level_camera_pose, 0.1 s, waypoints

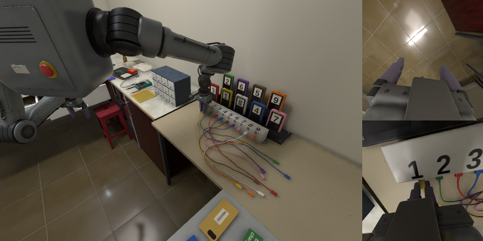R 112 631 897, 0 100 1, 62 0 -78, 15. L -662 587 840, 0 100 0, 98 0 -19, 94. Base. Camera 672, -3 62 78, 100 5 0
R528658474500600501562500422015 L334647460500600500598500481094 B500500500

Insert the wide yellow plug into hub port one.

R529658476500600501563501422000
